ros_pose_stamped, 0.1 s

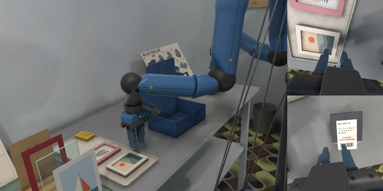R 393 -263 173, 27 0 -96, 0 -100 0, 34. L 289 486 69, 0 0 -100, 8 -100 0, 34. Base. Camera -319 1046 535, 66 -67 -33, -73 -68 -8
right_pose: {position: {x: 0.3930, y: -0.2632, z: 0.1734}, orientation: {x: 0.990, y: -0.001, z: 0.138, w: 0.002}}
right_gripper: {position: 0.0337}
left_pose: {position: {x: 0.2888, y: 0.4864, z: 0.0693}, orientation: {x: -0.999, y: -0.041, z: -0.001, w: 0.000}}
left_gripper: {position: 0.0335}
base: {forward: 0.0000, left: 0.0000, turn_left: 0.000}

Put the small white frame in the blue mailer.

right_pose: {position: {x: 0.3932, y: -0.2630, z: 0.1733}, orientation: {x: 0.990, y: -0.001, z: 0.138, w: 0.002}}
left_pose: {position: {x: 0.2914, y: 0.4870, z: 0.0399}, orientation: {x: -0.999, y: -0.041, z: 0.000, w: 0.000}}
